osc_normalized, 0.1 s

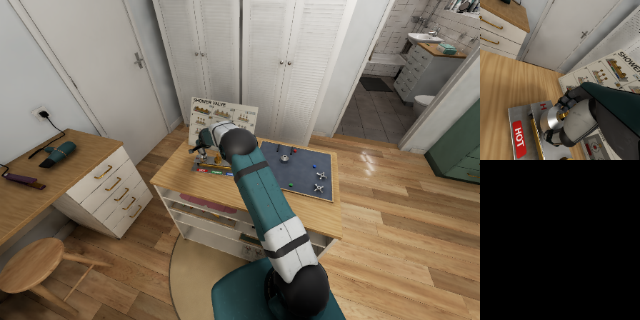R 754 148 82, 1 1 -100, 98 17 1, 44, tips 16 17 124, 24 75 125, 6 76 125. Base. Head -16 46. Camera -8 151 775, 68 -19 -71, -28 -96 0

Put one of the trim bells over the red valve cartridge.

[-0.001, 0.000, -0.017, 0.000, 0.000, 0.000, 0.40, 0.000, 0.000, 0.000, 0.000, 0.000, 0.000, 0.000, 0.000, 0.000, 0.000, 0.000, 0.000, 0.000, 0.000]
